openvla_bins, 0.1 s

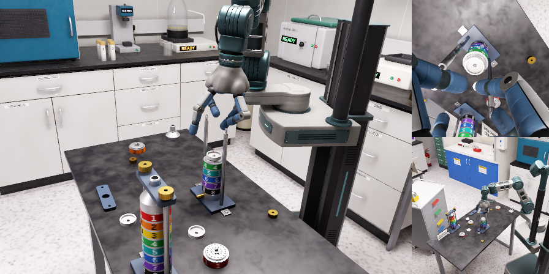R 43 -31 888, -10 92 37, 53 37 -77, 47, tips 0 -33 128, 4 0 153, 0 33 127, -87 0 158. Base. Camera 573, 4 -91 -42

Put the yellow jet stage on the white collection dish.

121 129 122 129 128 126 74 128 128 128 128 128 128 128 128 128 128 128 128 128 128 128
